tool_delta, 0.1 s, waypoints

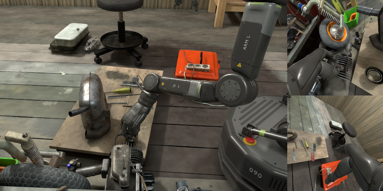R 198 362 1231, 0 100 0, -65 0 76, 96, tips 15 -12 123, 21 106 124, 4 106 125, -13 107 122, -28 104 102. L -45 716 758, 0 100 1, 78 -1 62, 13, tips 14 -33 124, 24 -60 125, 6 -61 125, -10 -40 65, -21 -39 59. Camera 965, 0 58 82, 100 0 0

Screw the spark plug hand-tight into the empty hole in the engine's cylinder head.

R500500500 L504501500501500416499t500500500i500501500m500500500r500500501l500500500
